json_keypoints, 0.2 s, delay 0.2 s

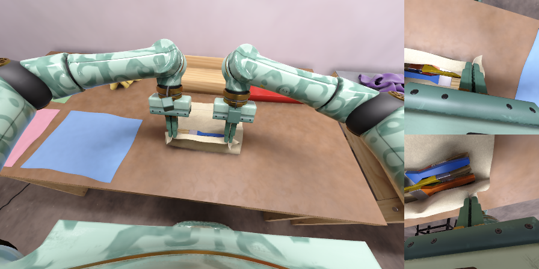R 412 -65 87, -40 2 -92, -9 -100 2, 2. L 420 114 88, -40 3 -92, 6 100 1, 3. Base. Camera 169 4 481, 54 3 -84, 6 -100 0
{"right": {"points": [460.4, -67.2, 196.8, 413.3, -53.6, 86.7, 411.3, -75.9, 87.1]}, "left": {"points": [468.1, 110.6, 198.2, 420.6, 125.3, 88.4, 419.2, 102.6, 88.3]}, "base": [0.0, 0.0, 0.000]}

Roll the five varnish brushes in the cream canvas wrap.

{"right": {"points": [512.2, -73.4, 170.0, 450.9, -58.4, 67.3, 449.2, -81.5, 67.6]}, "left": {"points": [518.5, 107.1, 170.5, 456.4, 122.8, 68.3, 455.0, 99.5, 68.2]}, "base": [0.1, -0.2, 0.000]}
